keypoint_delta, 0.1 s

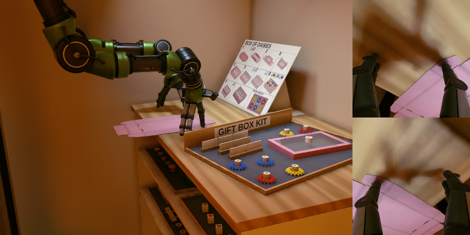R 50 390 1212, -4 100 -7, -44 -8 -89, 126, tips 0 -75 146, 12 74 147, -12 74 147. L -25 391 1486, -6 100 5, 75 8 -66, 126, tips 0 75 146, 12 -74 147, -12 -74 147. Base. Camera 413, -1 28 96, 100 3 0

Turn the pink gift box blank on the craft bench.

R498484500499500499500498499t500500500 L498484499498500501498498501t500499501 B500500500
